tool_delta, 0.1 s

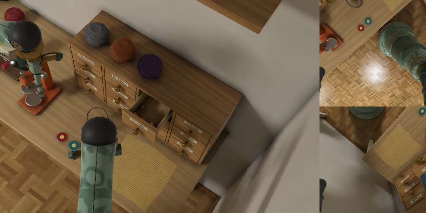R -56 800 279, 0 100 0, -19 0 98, 83, tips 0 -49 96, 0 49 97. L -236 826 519, 0 100 0, 19 0 -98, 83, tips 0 50 96, 0 -49 97. Camera 1361, 8 87 48, 100 -9 0

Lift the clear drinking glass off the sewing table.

R500500500 L500500500
